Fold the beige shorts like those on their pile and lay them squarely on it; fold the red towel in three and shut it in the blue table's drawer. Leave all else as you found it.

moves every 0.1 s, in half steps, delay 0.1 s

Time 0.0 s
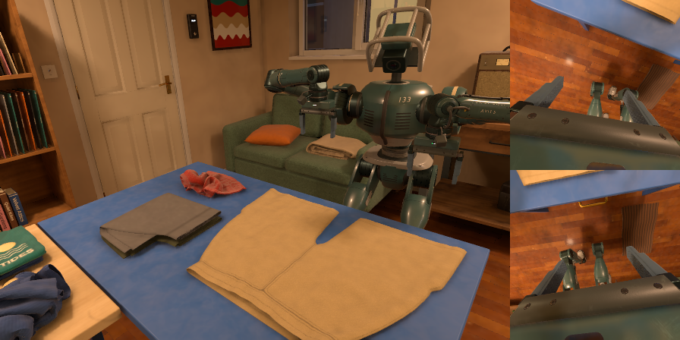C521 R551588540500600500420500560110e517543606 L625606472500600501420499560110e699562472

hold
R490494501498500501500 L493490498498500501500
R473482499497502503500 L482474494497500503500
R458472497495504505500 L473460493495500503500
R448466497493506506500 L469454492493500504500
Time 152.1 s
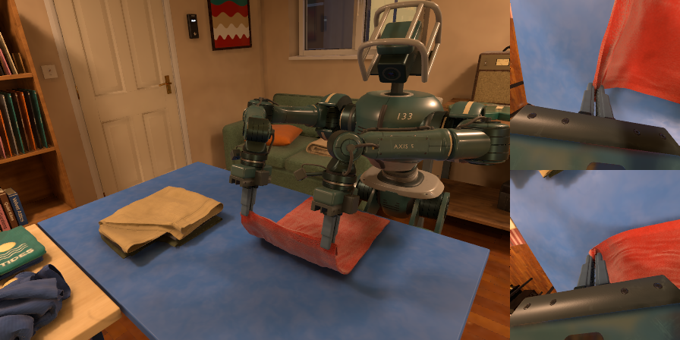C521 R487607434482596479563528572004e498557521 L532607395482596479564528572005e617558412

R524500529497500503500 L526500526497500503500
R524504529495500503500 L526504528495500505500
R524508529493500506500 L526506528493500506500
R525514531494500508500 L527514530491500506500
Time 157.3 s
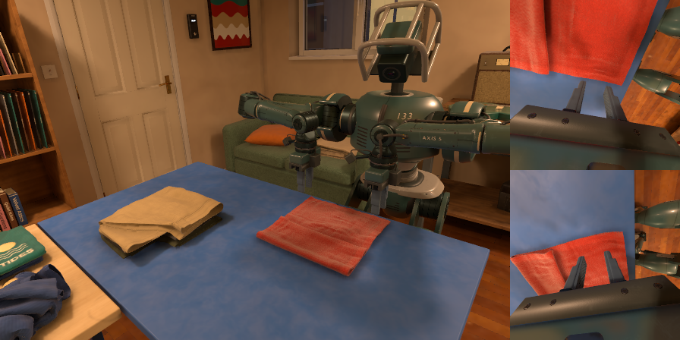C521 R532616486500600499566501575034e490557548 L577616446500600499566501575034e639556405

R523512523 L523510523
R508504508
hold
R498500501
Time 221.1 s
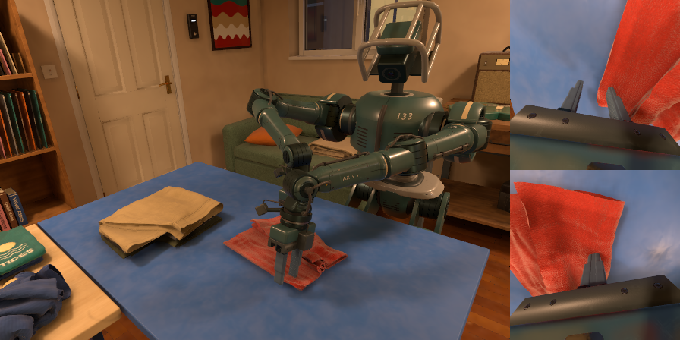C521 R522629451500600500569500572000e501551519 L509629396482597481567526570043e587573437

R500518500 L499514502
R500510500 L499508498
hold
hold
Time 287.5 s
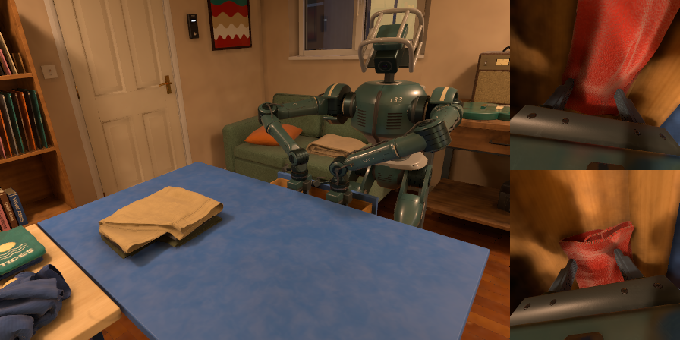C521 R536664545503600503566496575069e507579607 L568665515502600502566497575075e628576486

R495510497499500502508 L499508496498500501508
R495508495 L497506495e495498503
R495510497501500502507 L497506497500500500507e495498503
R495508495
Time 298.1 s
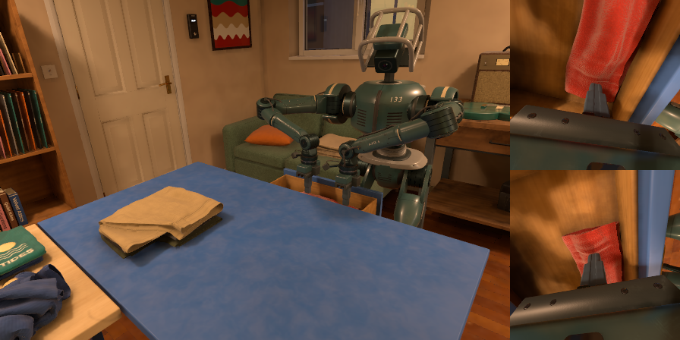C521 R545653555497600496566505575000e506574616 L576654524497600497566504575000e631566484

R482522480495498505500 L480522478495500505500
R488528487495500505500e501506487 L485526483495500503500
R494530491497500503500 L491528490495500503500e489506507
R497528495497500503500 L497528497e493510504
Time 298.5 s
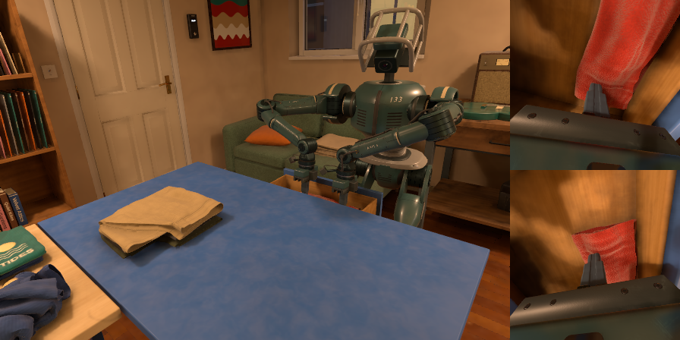C521 R541658551494600493566509575000e506576614 L572658520494600493566509575000e629568485

R499526498 L498526499499500502500e493516504
R500524500 L500526500499500502500e498514501
R499522502498500501500 L500522500e495510503
R499514502 L500514500e495508503
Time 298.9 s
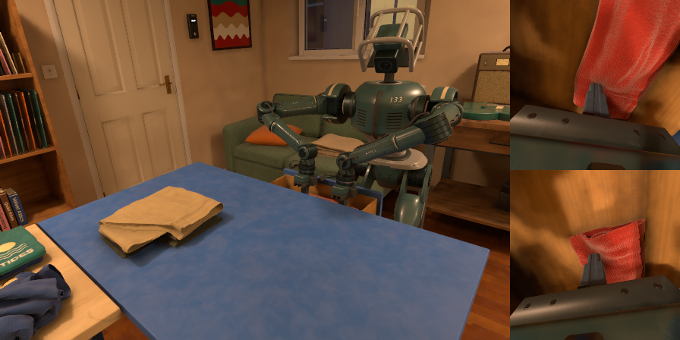C521 R541663550492599491566511575000e506578612 L572663520492599491566512575000e628571486

L502512499
hold
R501508502
L499510498
R495508497501500502500 L497510495498500501500
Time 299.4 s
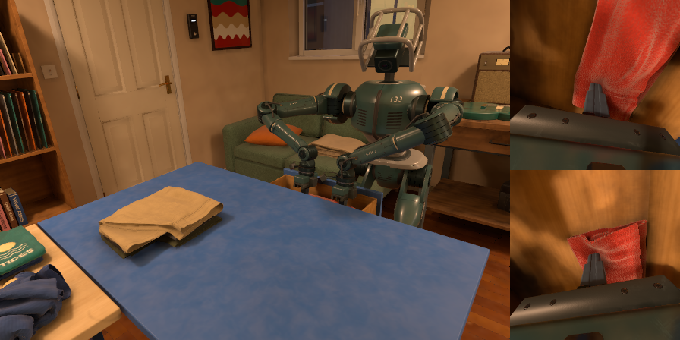C521 R541664550492599490566513574000e506579612 L572664520492599491566512574000e628571486

R492506494499500502500 L494510491497500503500
R489506490497500503500 L490508486495500503500
R486502487495500503500 L487508483495500503500
R488500487495500505500 L489508482495500505500
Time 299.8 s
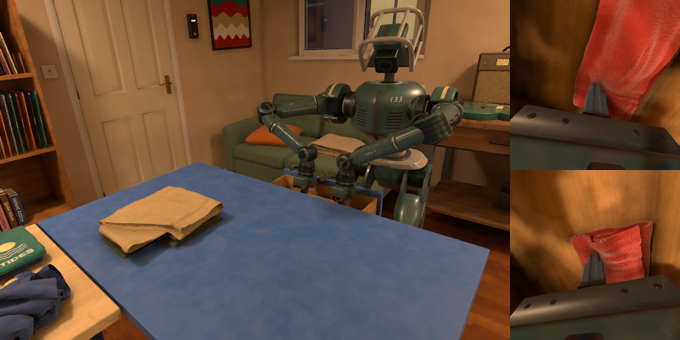C521 R539665549490599488565515574000e507579612 L570664518490599488566515574000e627571486

R489502488495500505500 L490508486495500505500
R494502491
L498508494
R498502499
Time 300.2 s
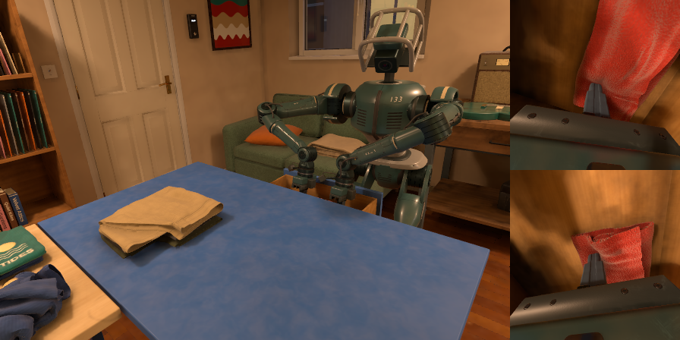C521 R538665547487598486565519574000e507579612 L569664516487598486565519574000e627571486

hold
R498502499
R495502495499500502500 L496508493496500501500
R492502492495500503500 L493506489495500503500
R491502490493500506500 L490506486493500506500
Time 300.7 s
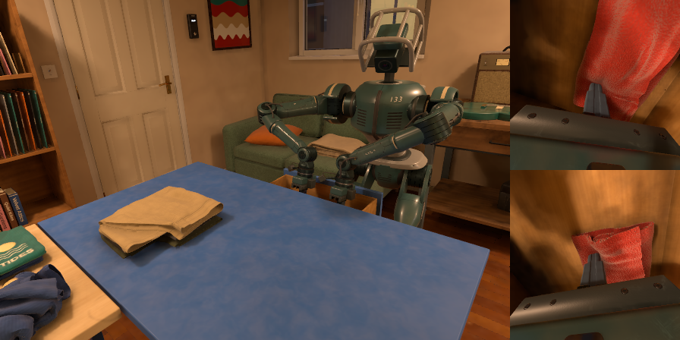C521 R537664546486598485564520574000e507579611 L568664516486598485565520573000e627570486

R489502488493500506500 L490506484491498506500
R486502485491500506500 L489506482491498506500
R485502483492500508500 L487506483491500506500
R485502483492502508500 L487506481490500509500
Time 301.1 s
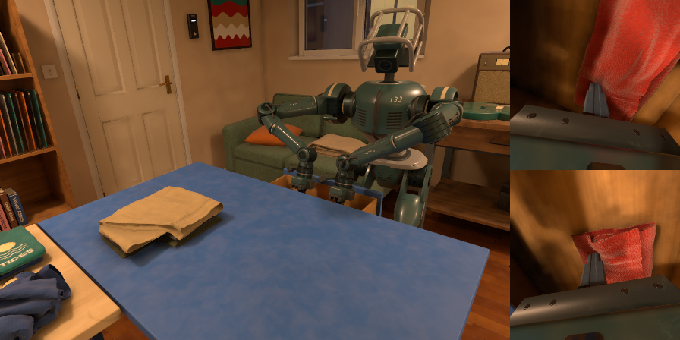C521 R535664544482596479563528572000e507580612 L566663513482596480564527572000e627570487

R483504484490502509500 L487504481490500509500
R483504484490500509500 L487504481489500507500
R483502484492500508500 L485506481489500507500
R483502484491500506500 L485506481492500508500
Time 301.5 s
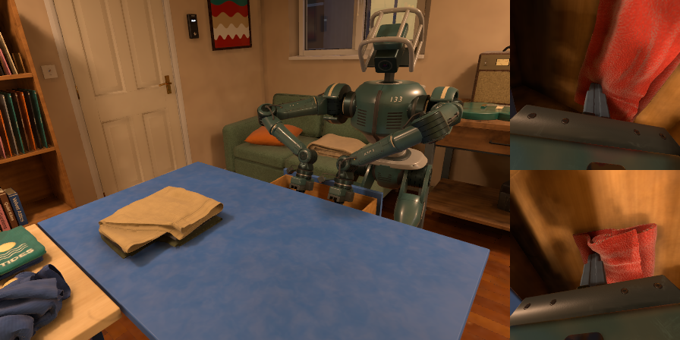C521 R532664541477594473562535570000e507581612 L563663510477594474562535570000e626570487

R486504485493500506500 L487506483492500508500e497500503
R486502487493500506500 L490506484493498506500e493496506
R488502487495500505500 L490506486495498503500e497500503
R492504492497500503500 L493506489496500501500
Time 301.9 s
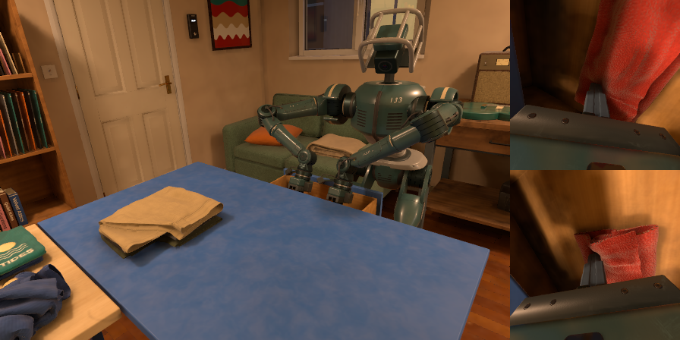C521 R529664538472590468560543568000e507582612 L560663507471590468560543568000e625569488

L498506494498500501500
hold
hold
R500496500502500499500 L501498498501500498500
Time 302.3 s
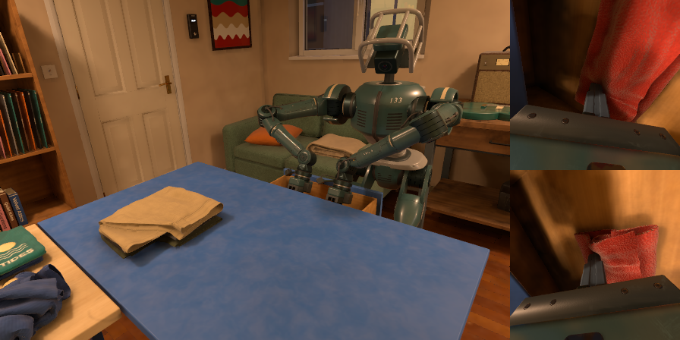C521 R529664537471590467559544567000e507582611 L560663506471590467560544567000e625570488

R500486500e499482496 L502490499
R501480502503500497500e499482502 L502486501503500497500
R505478505503500497513e499488504 L505482503505500497513
R506478507503500497500e499486504 L505480505505500495500
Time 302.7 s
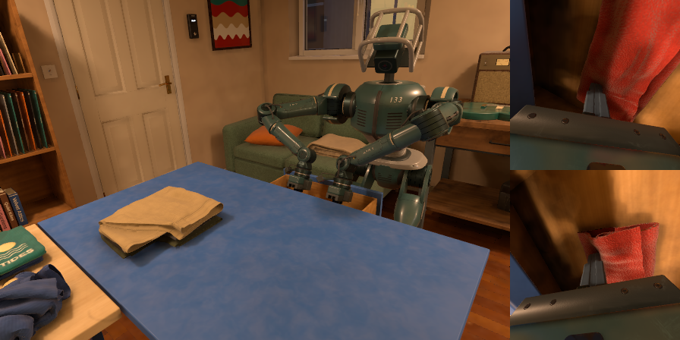C521 R529661537473591469560542568000e507580611 L560661506472591469560541568000e625568488

R506478507505500497525 L506478509505500495526
R506478509505500495500 L509478512505500495500
R511480512505500495520 L514482515507500494523
R515480517507500494500 L517482516509500494500
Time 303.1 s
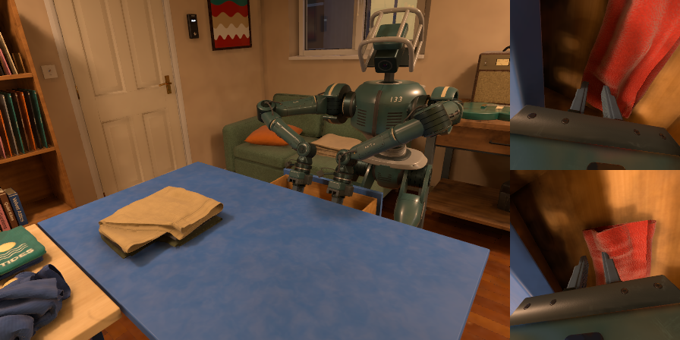C521 R530656539476593472561537570031e506577613 L562656509476593473562536570030e627565487

R518480520507500494500 L517484518508500492500
R520484522505500495500 L518490522508500492500
R518492522505502497500 L521496524508500492500
R521500524505502497500 L523502523509498494500
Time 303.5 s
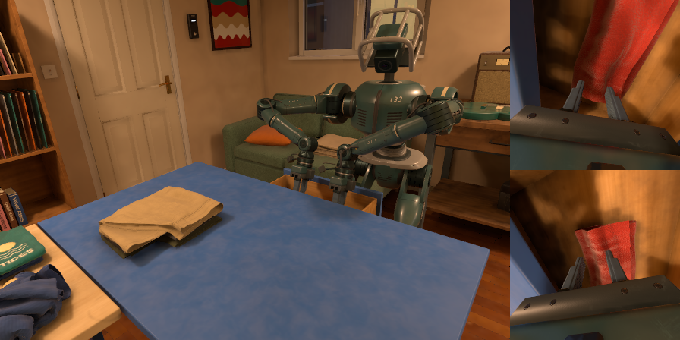C521 R534653543479595475562533571039e506575615 L565653512481596478564529571039e629563486

R523506525505500497500 L523506525509500494500
R524512527505500497500 L521512525506500492500
R521514524505500497500 L518516522506500492500
R514518515503500497500 L514518515507500494500
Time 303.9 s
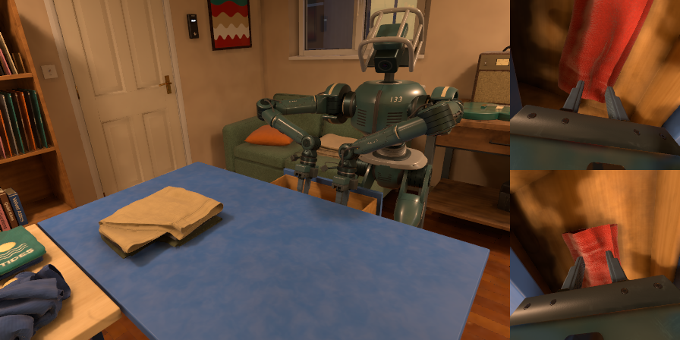C521 R538653548481596479564528572039e506575616 L570654518486598484565522573039e629564486

R506518509501500498500 L508516506505500497500
R503520503 L502520501
R500522500 L500522500501500498500
R500524500 L498524499
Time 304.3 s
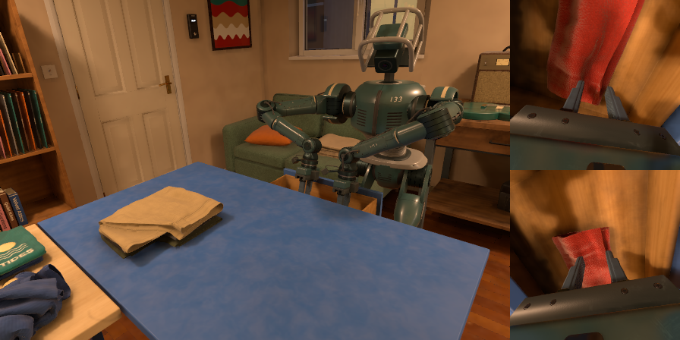C521 R540657551483597480564526572039e506577616 L572658520489599487565517574039e629567486

R500524500 L498524501e493512504
R500524500 L500522500502500499500e495508503
R500522500e501504489 L500520500
Re500500494 L500512500
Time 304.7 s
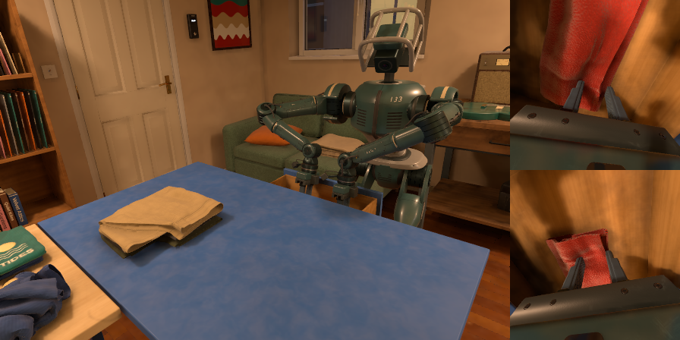C521 R541663550483597480564526572039e506580615 L572664520490599488565516574039e627569486

R498506501
R498508501
hold
hold
R498496501 L501494502
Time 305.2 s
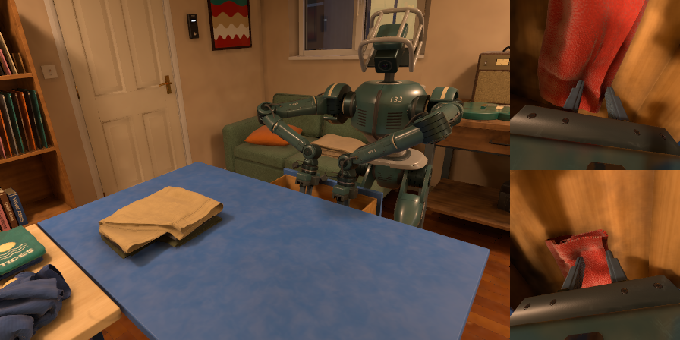C521 R541663550483596480564526572039e506580614 L572664520489599488565516574039e627570486

R499486502502500499500 L502486501
R501482504503500497500 L502480501
R506480507505500495500 L503480505
R511484510507500494500 L509486510
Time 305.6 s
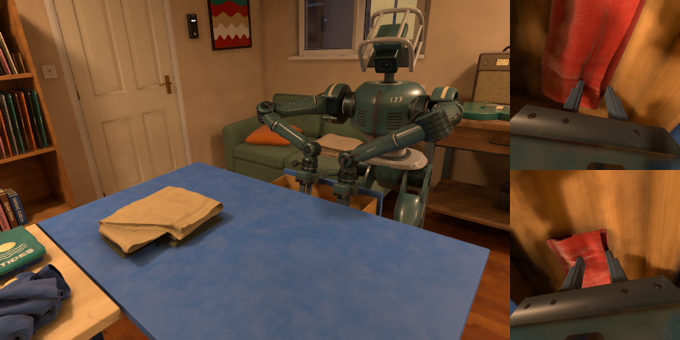C521 R541660551484597482565524573039e506579615 L572661520490599488565516574039e628568486

R511492512507498494500 L511496512
R509508510 L508508508
R506520507 L503518505
R502526501 L501524502
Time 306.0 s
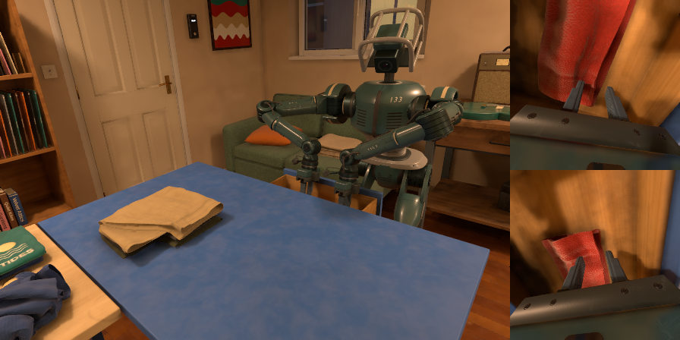C521 R543660553487598485565519574039e506578616 L574661522490599488565516574039e628568486

R499524498 L500522500
R498516501 L499514498
hold
hold
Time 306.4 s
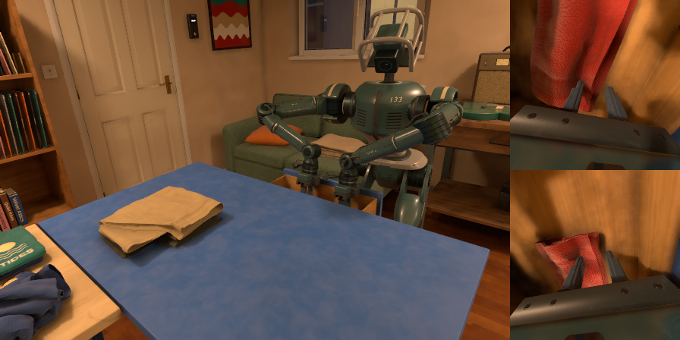C521 R543664553487598485564520574039e506580615 L574665522490599488565516574039e627570486

R500502500
R500502500502502499495 L500502500500500500495
R498502499 L498502499
R497502497500500500490 L497502497500500500490
R497504497497500503500 L497502497
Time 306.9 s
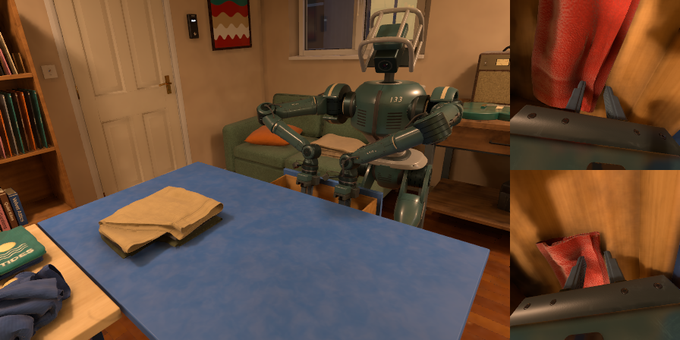C521 R543664553487598485565519573031e506580614 L574665522489599488565516574030e627570486

R497504497495500503495 L497504497499500502495
R495504497497500503500 L497504495
R495504497499500502495 L497504497500500500494
R495502495499500502500 L495504495
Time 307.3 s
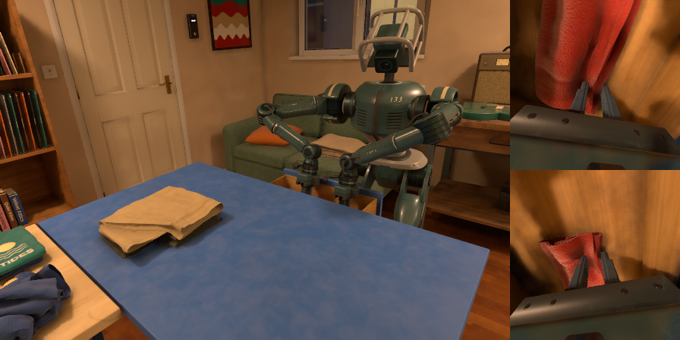C521 R542664552485597482564523573021e506581615 L573665521488598487565518574020e627571486

R495502495500500500494 L497504495499500498495
R495502495 L497502495501500498500
R495502495503500497493 L497502495503500497493
R495500495503500497493 L495502495502500499493
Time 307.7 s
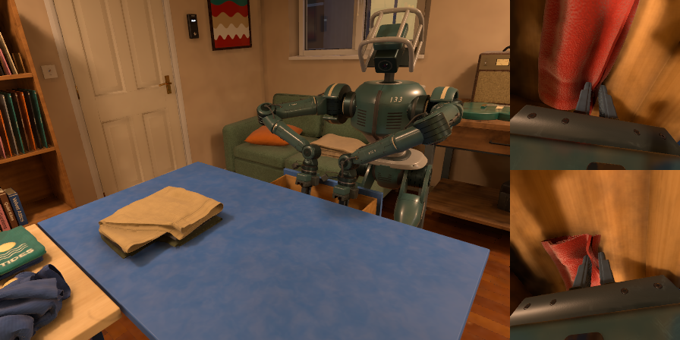C521 R541664551485597482564524573011e506580615 L572665520489599488565516574011e627571486

R495500495503500497500 L497504495500500500495
hold
L499504496
hold
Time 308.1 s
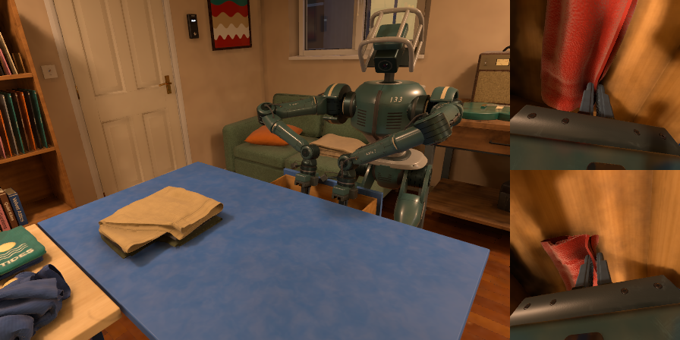C521 R541664551486598484565521573009e506580614 L572664520489599488565516574006e628571486

R498502499
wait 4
R498494499502500499500 L499496498
R499486498 L499488498501500498500
R499480498502500499500 L499482498
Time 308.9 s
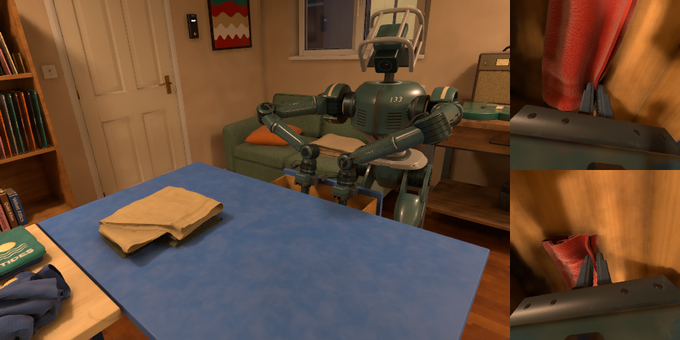C521 R540663550487598485565520573008e506580614 L572664519490599488565516574006e628570486

R498478501503500497500e499482502 L499476498
R498474499e499480502 L500472500
R497472497501500498500e499482502 L500472500e506474498
R497472497501500498500 L499472498502500499500
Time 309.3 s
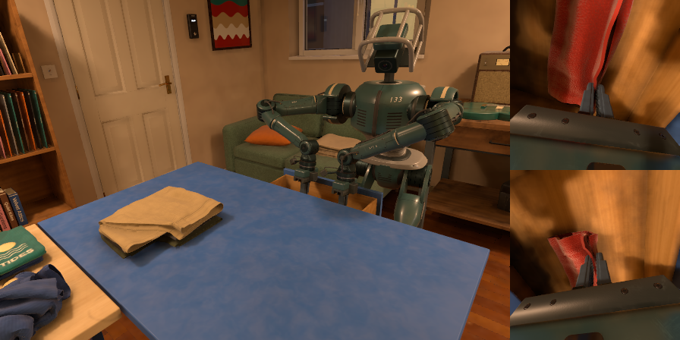C521 R540658550488598486565518574008e506576615 L572659519490599489566515574006e629568485

R497472497503500497500 L499470498
R497472495 L497470497
R497474495502500499500 L497472497
R494474493502500499500 L497474497
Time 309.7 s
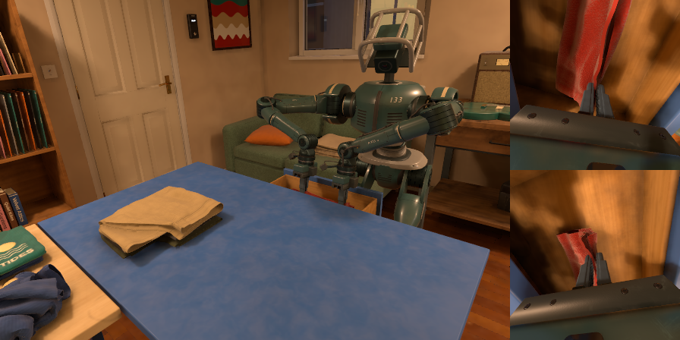C521 R539651549490599488565516574008e506573615 L571652519491599490566514574006e630563485

R494476493501500498500 L497476497
R495480495501500498500 L495478495
R495484495502500499500 L497484497
L497490497
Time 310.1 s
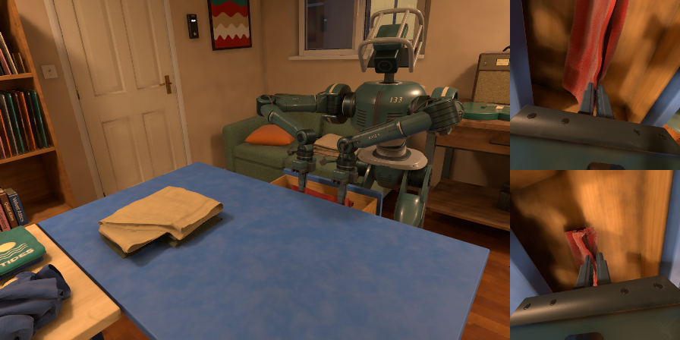C521 R538647548491599489566514574008e506571616 L570647518491599490566514574006e631561485

hold
L500500500
hold
hold
hold
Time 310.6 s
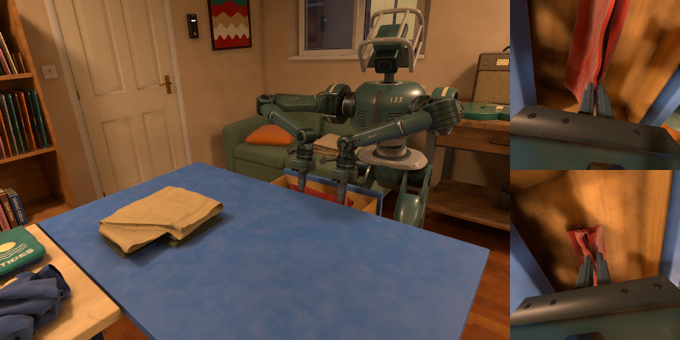C521 R538646548491599489565514574008e506570615 L570646518491599490566514574006e632560485

hold
L499500498
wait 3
R499490498 L499492498
R497480497 L497482497499500498500
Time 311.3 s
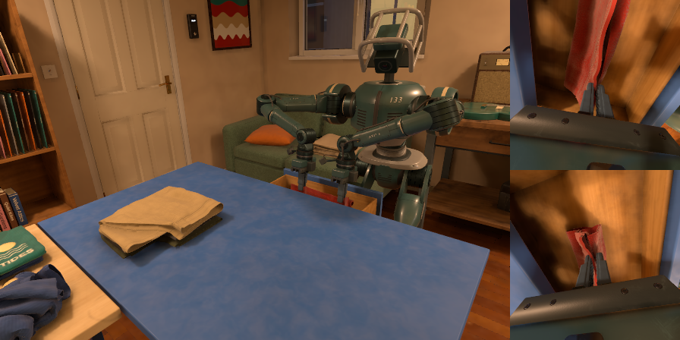C521 R538646548491599489565514574008e506570615 L570646517491599490566514574006e632560485

R495474495501500498500 L495474497
R492472494 L495470495
R494468491 L494468493
R493466489502500499500 L494468491502500499500e505480503
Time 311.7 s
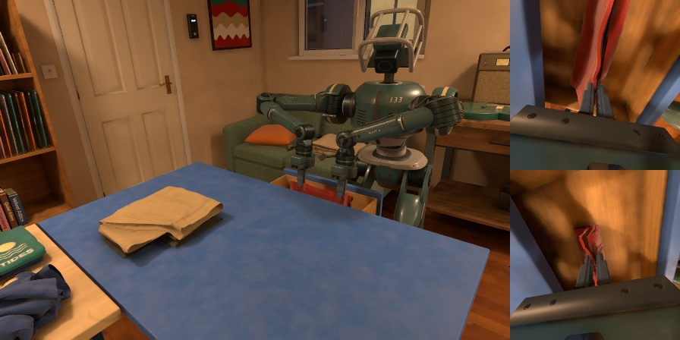C521 R537641547492599490566513574008e506568616 L569641517491599490566513574006e632558485

R491466488 L491466490
R491466488 L491466490
R489466488502500499500e501480498 L491468490501500498500
R489468488501500498500e503480495 L491470488
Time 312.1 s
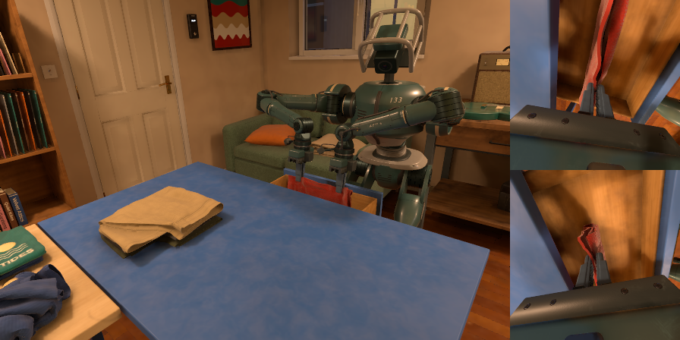C521 R535633544492599491566512574008e507566615 L568634515492599491566512574006e634554485

R488472487 L489472488
R488474487 L489474488
R488476487502500499500 L489476488
R493482489 L491482490502500499500
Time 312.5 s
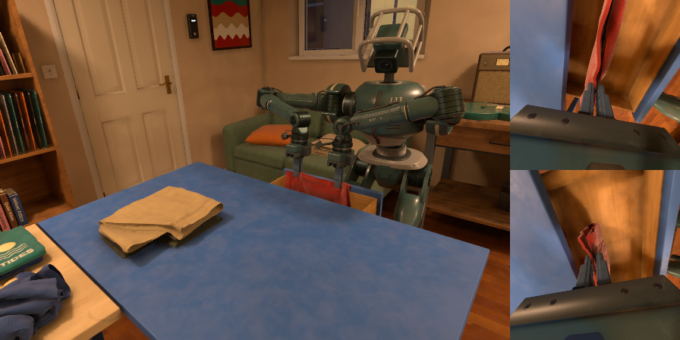C521 R533628542493599492566511575008e507562614 L566628512493599492566511575006e634552485

R497490495 L497490495
hold
hold
hold
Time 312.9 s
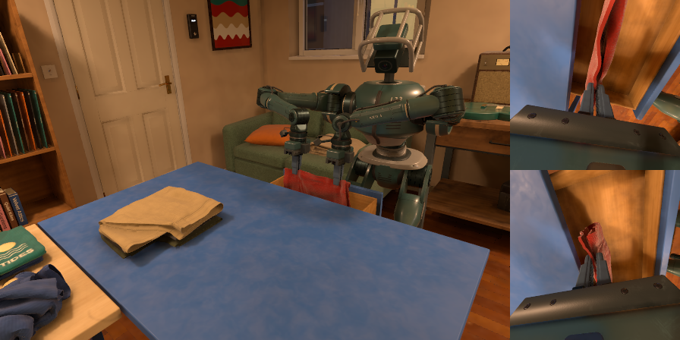C521 R531625540493599492566510575008e507561613 L564625511493599492566510575006e634552485

hold
hold
hold
hold
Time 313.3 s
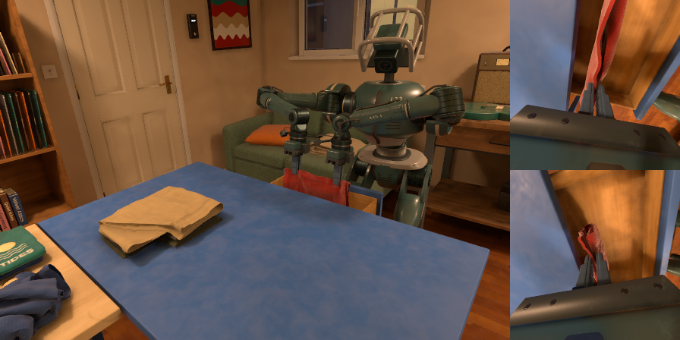C521 R531625540493599492566510575008e507561613 L564625511493599492566510575006e634552485

hold
hold
hold
hold
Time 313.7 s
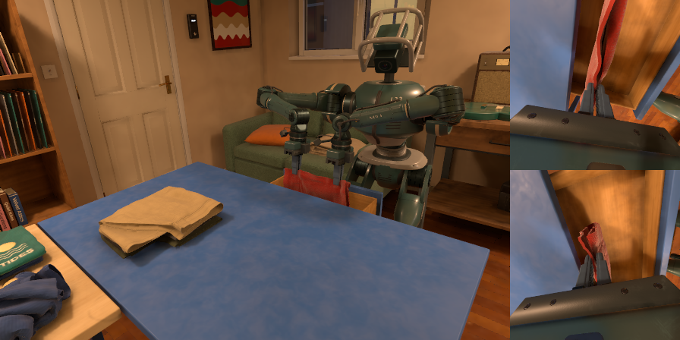C521 R531625540493599492566510575008e507561613 L564625511493599492566510575006e634552485

hold
hold
hold
hold
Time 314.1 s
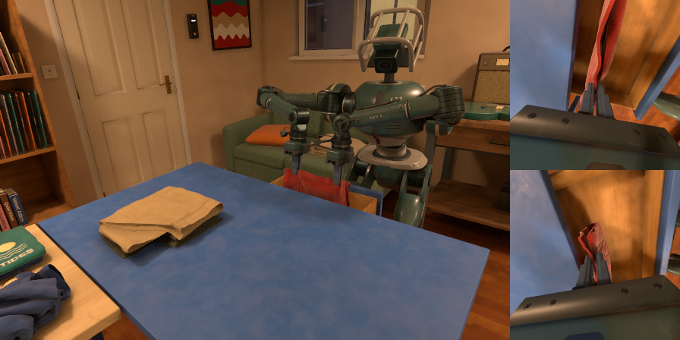C521 R531625540493599492566510575008e507561613 L564625511493599492566510575006e634552485

hold
hold
hold
hold
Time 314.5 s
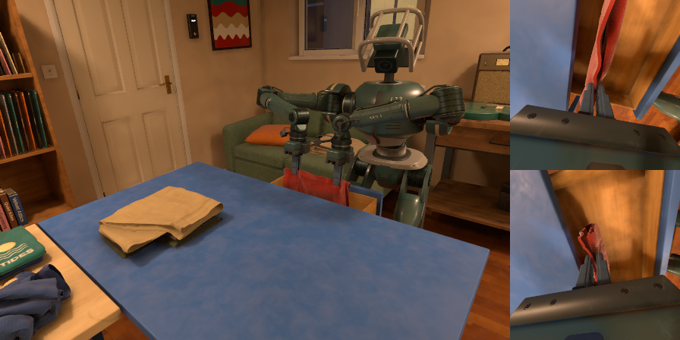C521 R531625540493599492566510575008e507561613 L564625511493599492566510575006e634552485

hold
hold
hold
hold
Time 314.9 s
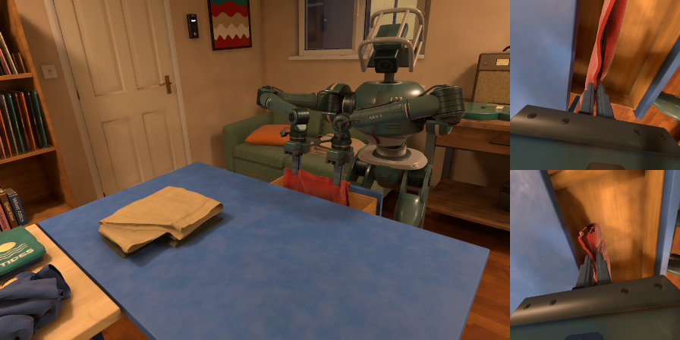C521 R531625540493599492566510575008e507561613 L564625511493599492566510575006e634552485

hold
hold
hold
hold
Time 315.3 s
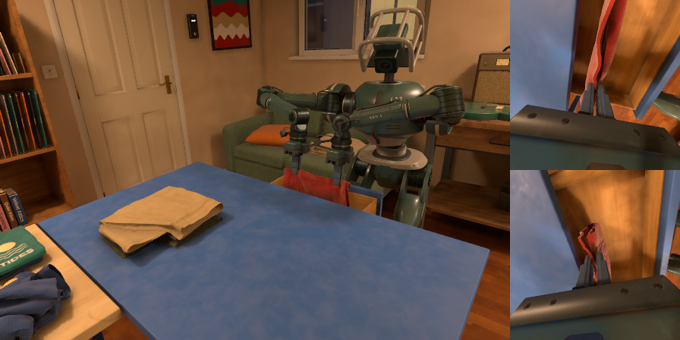C521 R531625540493599492566510575008e507561613 L564625511493599492566510575006e634552485

hold
hold
hold
hold
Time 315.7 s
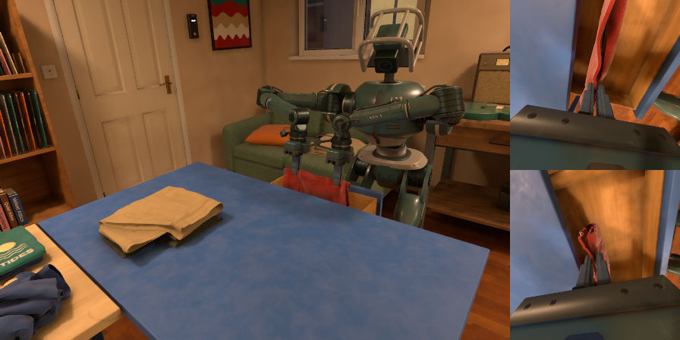C521 R531625540493599492566510575008e507561613 L564625511493599492566510575006e634552485

hold
hold
hold
hold
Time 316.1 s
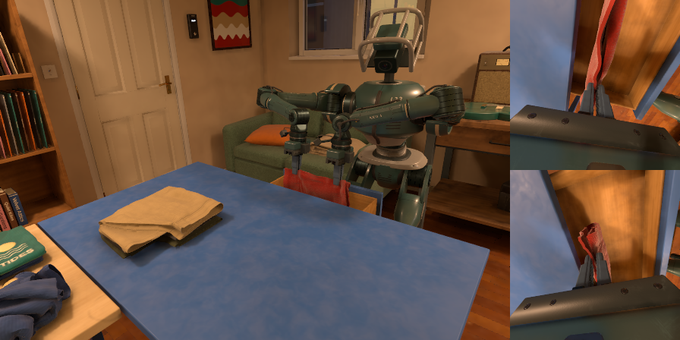C521 R531625540493599492566510575008e507561613 L564625511493599492566510575006e634552485

hold
R492500494498500501500 L494500493498500501500
R486502487 L488502487
R485504483497500503500 L485504483497500503500
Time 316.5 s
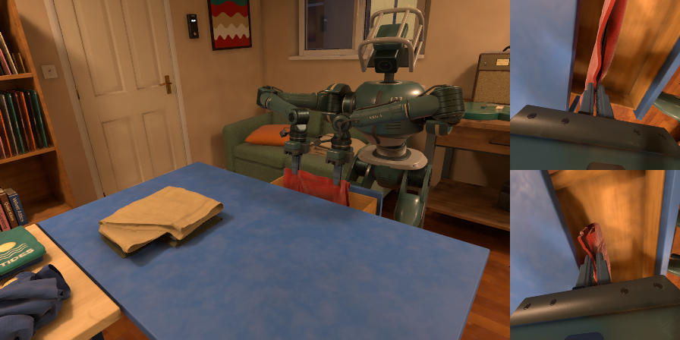C521 R531625540493599492566510575008e507561613 L564625511493599492566511575006e634552485

R488506485 L485506483
R488510487497500503500 L488510487497500503500
R488516487497500503500 L489516488495500503500
R491520488495500505500 L491522490495500503500
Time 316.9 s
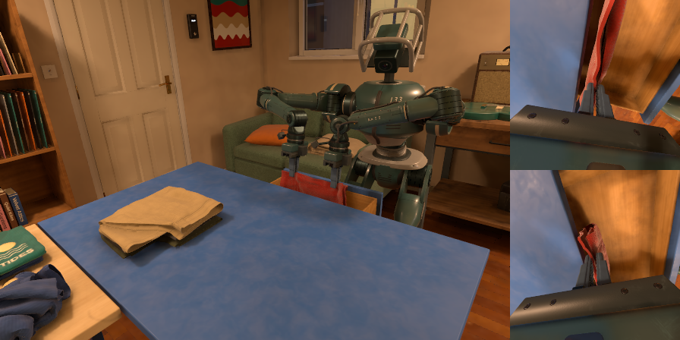C521 R528626536491599490566514574008e507562612 L561626507491599490565514574006e633553486

R494526493495500505500 L494524493497500503500
R501526502497500503500 L500524500497500505500
R506522509497500503500 L506522509497500505500
R515520517497500503500 L515522517497500503500e499496502
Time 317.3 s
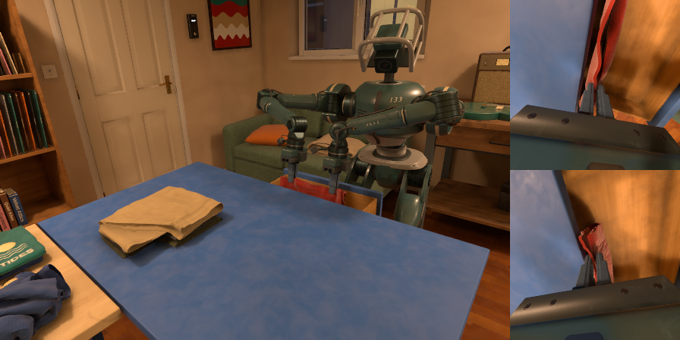C521 R526631534488598487565517574008e507564611 L559631505489599487565517574006e632555485

R518522522497500503500 L520522522497500503500
R519522524 L520520522497502503500
R520520522499500502500 L520518522497500503500
R520520522497500503500 L520520522497500503500
